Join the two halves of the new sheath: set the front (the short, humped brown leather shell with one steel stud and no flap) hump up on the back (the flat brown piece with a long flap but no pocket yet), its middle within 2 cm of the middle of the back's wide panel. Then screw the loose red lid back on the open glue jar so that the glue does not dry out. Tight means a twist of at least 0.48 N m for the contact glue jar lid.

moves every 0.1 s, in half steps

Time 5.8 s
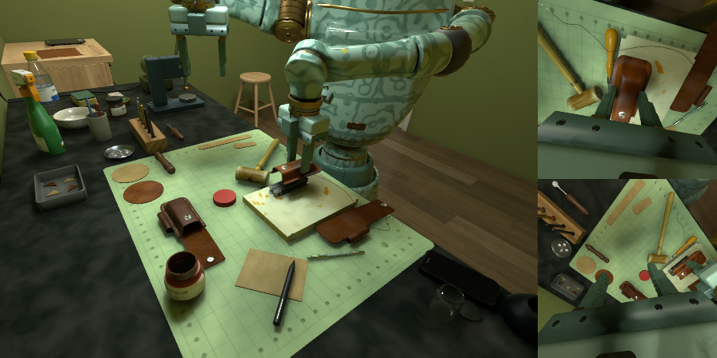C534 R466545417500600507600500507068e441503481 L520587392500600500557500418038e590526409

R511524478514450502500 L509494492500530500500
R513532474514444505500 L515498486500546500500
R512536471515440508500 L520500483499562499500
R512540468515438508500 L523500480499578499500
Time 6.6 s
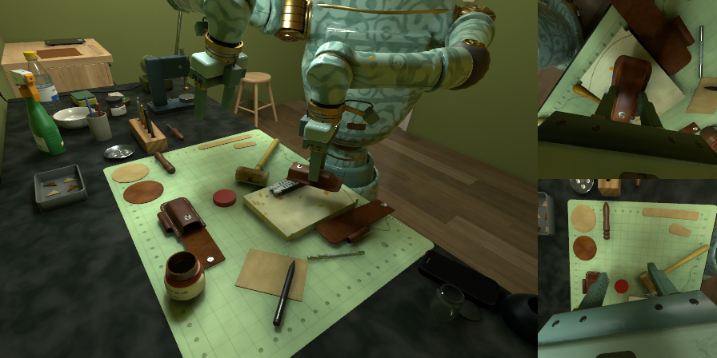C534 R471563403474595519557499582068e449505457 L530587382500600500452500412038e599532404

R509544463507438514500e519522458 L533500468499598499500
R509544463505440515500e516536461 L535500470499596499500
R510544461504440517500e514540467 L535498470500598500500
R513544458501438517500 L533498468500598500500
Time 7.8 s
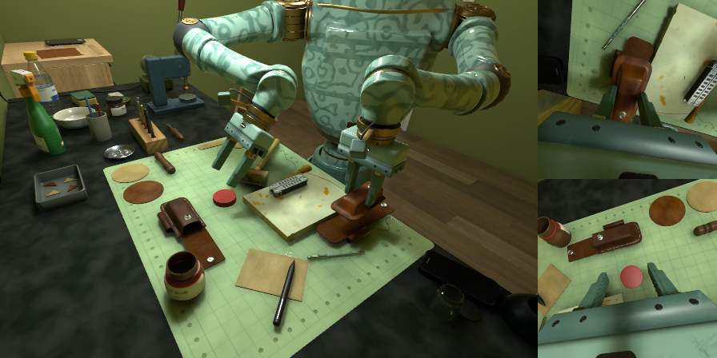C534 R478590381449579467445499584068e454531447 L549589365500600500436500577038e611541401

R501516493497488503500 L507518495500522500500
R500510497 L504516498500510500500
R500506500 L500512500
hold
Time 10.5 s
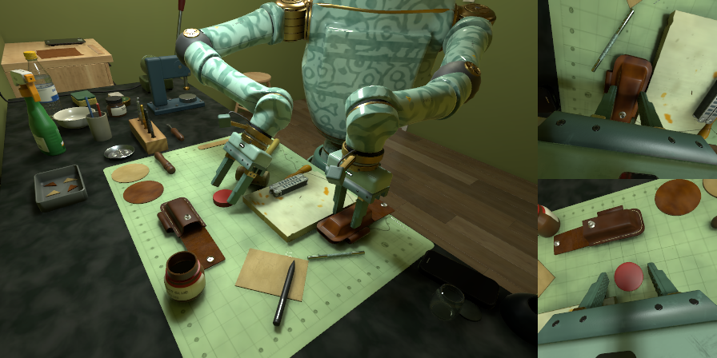C534 R477601382450579465442500582068e454537448 L543599361500600500442500582038e599542406

R500514503 L500510500
R501506501 L501510501
R501502499
L501508501
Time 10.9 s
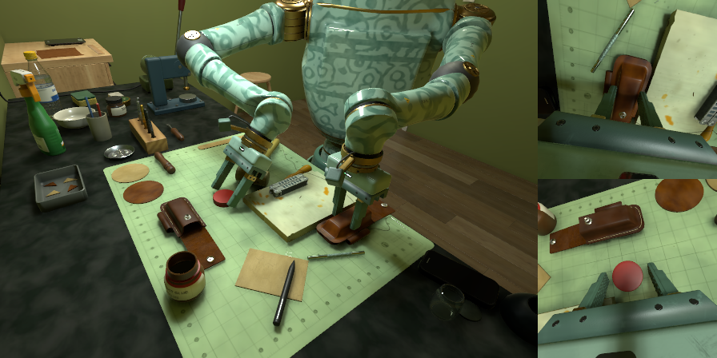C534 R477603382450579465442500582068e454538448 L543600361500600499442501582038e599542406

hold
R501498501500500500460
R500500500500500500460
R500500500500500500460
R500500500500500500490
R500500500500500500490
R500500500500500500490
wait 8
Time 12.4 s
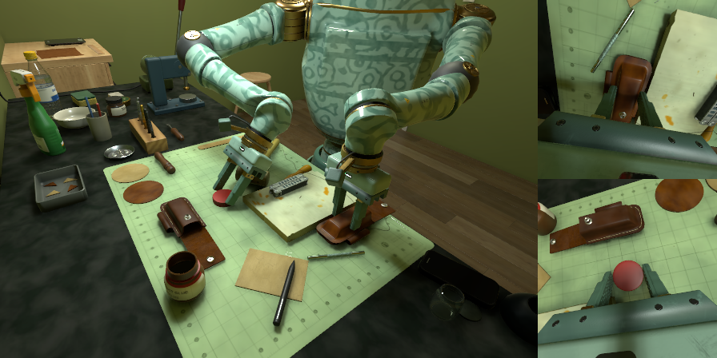C534 R477603382449579465442500582052e454538448 L543600361500600499442501582038e599542406

L501506501501498501514
hold
hold
hold
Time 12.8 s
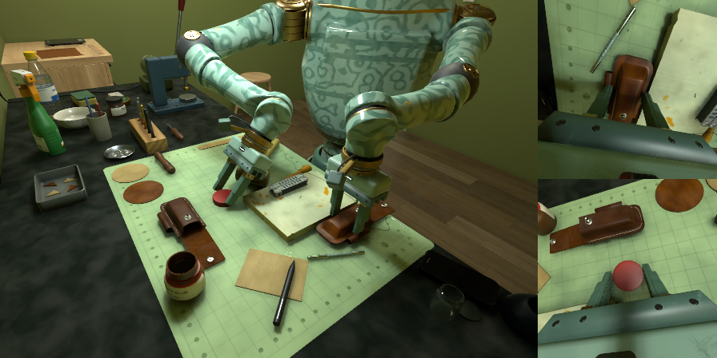C534 R477603382449579465442500582052e454538448 L543601361500600500442500581052e599543406

R500494500 L499492501
R500482500 L500486500
R500460500 L501472501
R500442500 L501456501
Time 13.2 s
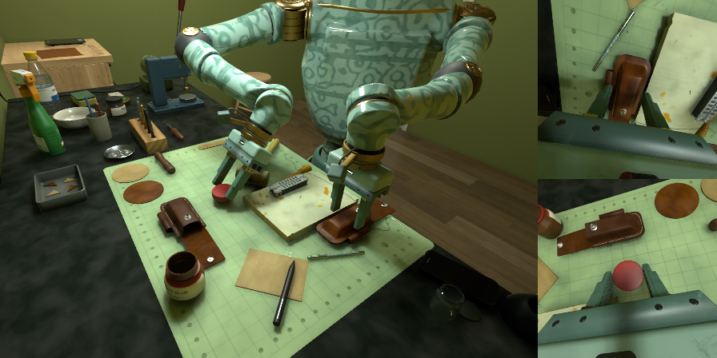C534 R477597381450579465442500582052e454536448 L543596361500600500441500581052e600542405

R499432486500492500500 L501442501
R499430462500478500500 L500432503
R499440432500464500500 L498426506501502499520e502458491
R497460401500452500500 L495424509
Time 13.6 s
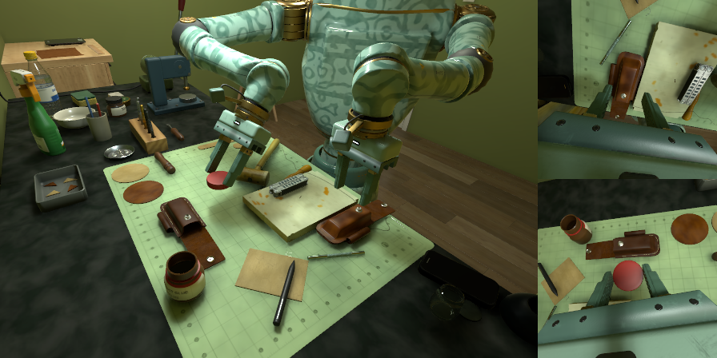C534 R477584370458579456428499569052e452531449 L543582361500600500442500581068e601535403

R497478383499444499500e513496479 L492426515500500500500
R498490375497442500500e520500472 L490428520
R498494378496442502500 L490434520
R497498383497442500500 L489446522
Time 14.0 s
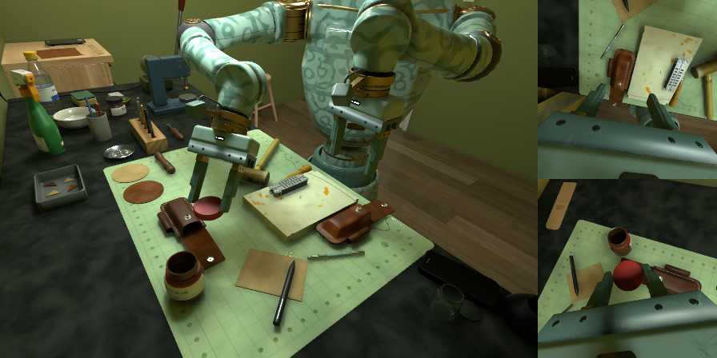C534 R476582344480579443406500533052e457531442 L540567365500600499442500581072e601527402

R497498404497450500500 L488464519
R499498435497464500500 L494480513
R502500464497478500500 L498490509
R502500486
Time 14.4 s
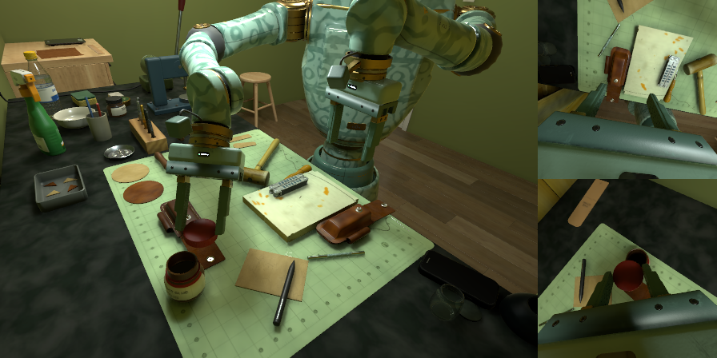C534 R476582331494579439400500510052e464532435 L539563367500600500442500581072e600524403

hold
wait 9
R501498501
hold
hold
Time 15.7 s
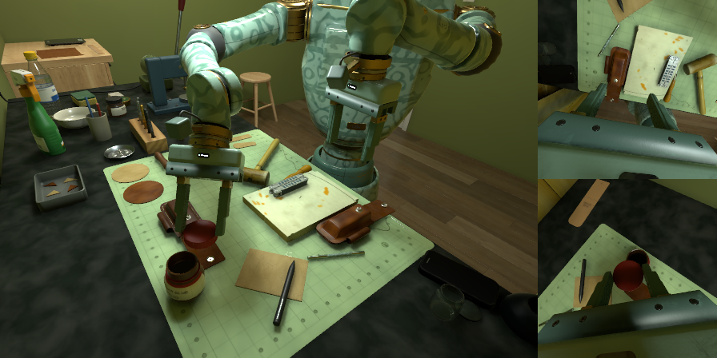C534 R476582331494579439401500510052e464533435 L539563367500600500442500581072e600524403

R497500497
R492502491
R486506482
R480510477
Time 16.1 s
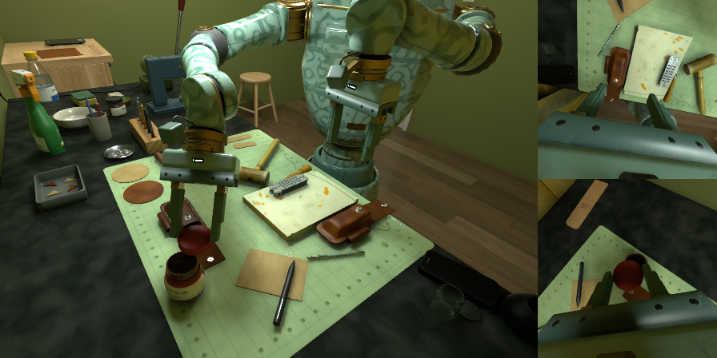C534 R474584328494579439400500510052e466533434 L539563367500600500442500581072e600524403

R477510474
R480510477
R489508485
R494504492
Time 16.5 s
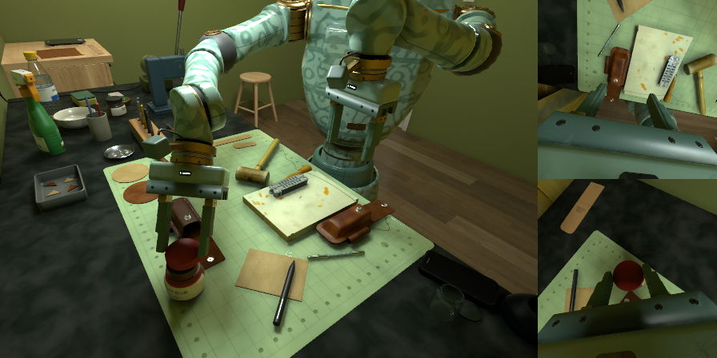C534 R471586324494579439400500510052e471535430 L539563367500600500442500581072e600524403

R496504499
R500506500
R500510500
R501510499
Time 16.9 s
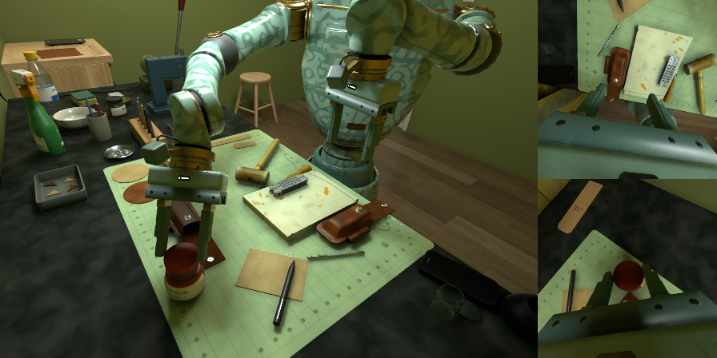C534 R470588323494579439401500510052e472536429 L539563367500600500442500581072e600524403

R500510500
R500512500
R500514500
R501516501
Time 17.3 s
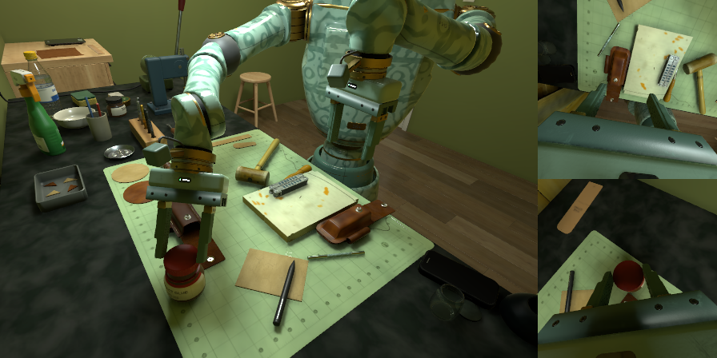C534 R470588323493578438401499510052e473536429 L539563367500600500442500581072e600524403

hold
hold
R500510500
R500504500
